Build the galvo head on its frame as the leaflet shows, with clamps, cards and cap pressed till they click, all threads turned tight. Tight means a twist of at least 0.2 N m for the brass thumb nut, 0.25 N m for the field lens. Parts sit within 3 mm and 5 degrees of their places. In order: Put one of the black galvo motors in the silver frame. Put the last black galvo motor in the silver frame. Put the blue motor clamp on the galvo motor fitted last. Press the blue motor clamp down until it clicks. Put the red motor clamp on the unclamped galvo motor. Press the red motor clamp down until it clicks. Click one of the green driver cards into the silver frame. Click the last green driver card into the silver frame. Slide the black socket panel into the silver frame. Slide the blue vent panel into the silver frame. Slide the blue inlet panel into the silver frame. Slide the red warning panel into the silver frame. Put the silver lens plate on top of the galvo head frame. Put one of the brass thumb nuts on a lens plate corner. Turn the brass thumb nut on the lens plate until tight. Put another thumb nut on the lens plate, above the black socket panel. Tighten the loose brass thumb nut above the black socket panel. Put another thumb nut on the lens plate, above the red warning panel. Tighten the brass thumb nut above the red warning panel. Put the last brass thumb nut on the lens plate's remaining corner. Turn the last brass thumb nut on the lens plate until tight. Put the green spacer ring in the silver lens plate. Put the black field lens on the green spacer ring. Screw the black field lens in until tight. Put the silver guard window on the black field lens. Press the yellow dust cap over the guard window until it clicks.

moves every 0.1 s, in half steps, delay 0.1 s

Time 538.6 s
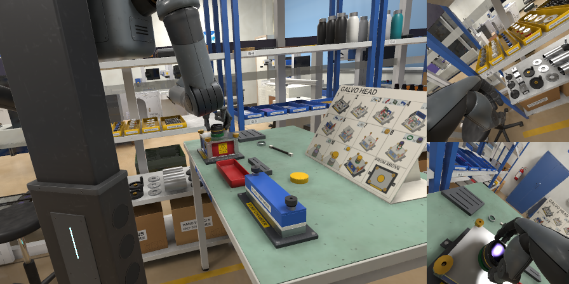C516 R500561528501600500597499523062t512506623i527584625m506586625r487542560e492519432 L352572531500600500545500411012t516468623i525439624m506439625r487460567e313486443

Rt503502501i500501500m500500499r500499505
R500498500i500499500m500498500r500500503
R500496500t501502500i500499500m500498500
R500490500r500500501
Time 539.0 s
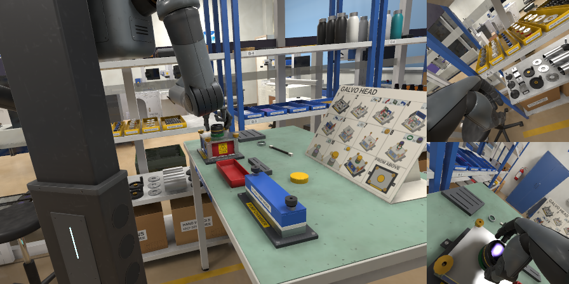C516 R500561528501600500597499523064t516506624i527587625m506587624r487540566e492519432 L352572531500600500545500411012t516468623i525439624m506439625r487460567e313486443

R500482500
R500466500
R500458500
R500472500
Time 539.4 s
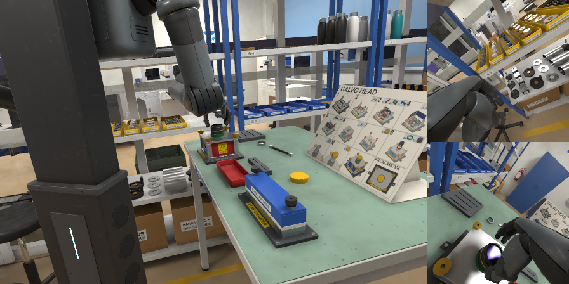C516 R500556528501600500597499523062t517507623i527586625m506586624r487540566e492519433 L352572531500600500545500411012t516468623i525439624m506439625r487460567e313486443

R500490500
R500498500
hold
R505498503500498500500t500503500i500497500m500497500
R531488513498482501500t500506500
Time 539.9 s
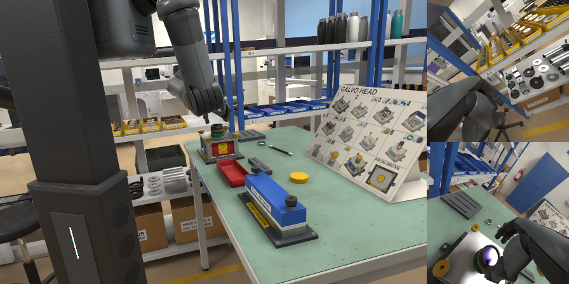C516 R500553528501600500597499523062t517507623i527586625m506586624r487540566e492519433 L352572531500600500545500411012t516468623i525439624m506439625r487460567e313486443

R560478525498464501500t501523498i499489500m500489499r500500498
R584482535501450502500t500503500i500498500m500498500r500500501e576478489
R593496538501444502500t500496500r500500501e583470485
R593512538501444502500r500500501e577466486
